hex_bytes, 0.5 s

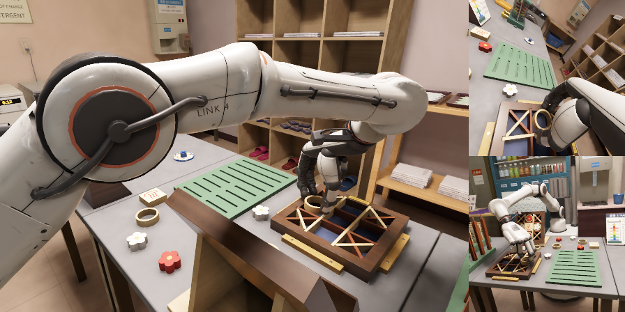R 190 360 565, -1 100 1, -25 -1 97, 53, tips 21 29 177, 34 102 178, 9 103 178, -14 60 80, -31 59 73. Base. Camera 416, -1 40 92, 100 2 0

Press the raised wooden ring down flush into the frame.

800804744800800800C307FE8A08017F47717FF80176B8008027D68B98067CD899800800800
